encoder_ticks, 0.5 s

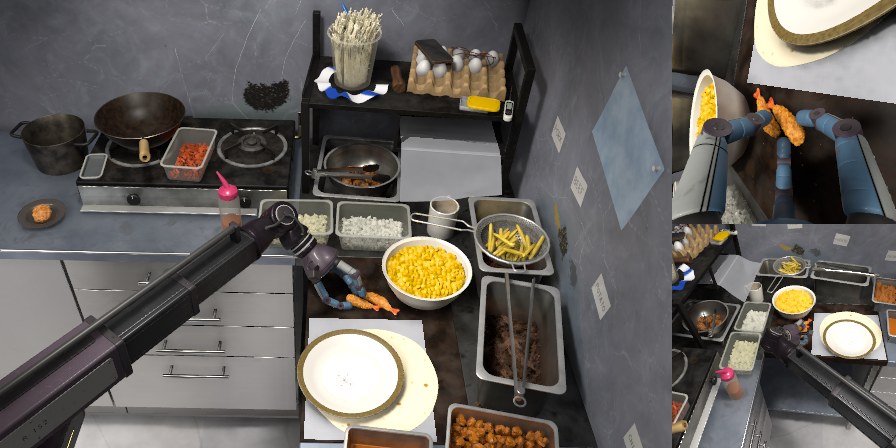R joints -52 152 155 -52 -80 -97, 684 504 24, 71 -34 -61, -55 27 -79, 33, tips 0 -25 146, 21 12 147, -22 12 146. Torso joints 595. Camera 620 -481 1104, 1 75 -66, 100 1 3
1455,152,155,1461,1133,940,33,0,-25,146,21,12,147,-22,12,146,595

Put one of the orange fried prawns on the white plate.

1456,152,155,1470,1131,936,19,0,-17,146,16,9,146,-16,10,146,595
